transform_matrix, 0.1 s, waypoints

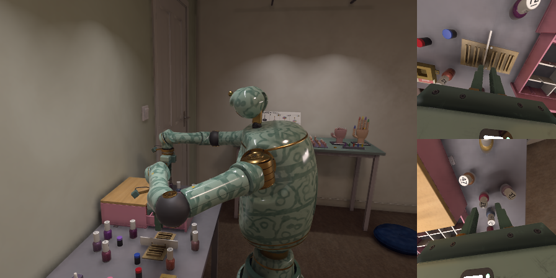R 568 -258 110, 1 0 -100, 0 -100 0, 38. L 446 210 90, 0 0 -100, 1 -100 0, 15. Base. Camera 97 1113 661, 17 -96 -23, -98 -18 1
right matrix: 1.000 -0.002 0.010 0.568 -0.002 -1.000 0.004 -0.258 0.010 -0.004 -1.000 0.110; gripper: 0.038
left matrix: 1.000 0.011 -0.001 0.446 0.011 -1.000 0.001 0.210 -0.001 -0.001 -1.000 0.090; gripper: 0.015
base: 0.000 0.000 0.000

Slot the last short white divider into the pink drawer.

right matrix: 1.000 -0.001 0.025 0.568 -0.001 -1.000 0.005 -0.259 0.025 -0.005 -1.000 0.111
left matrix: 1.000 0.010 -0.001 0.446 0.010 -1.000 -0.005 0.217 -0.001 0.005 -1.000 0.079
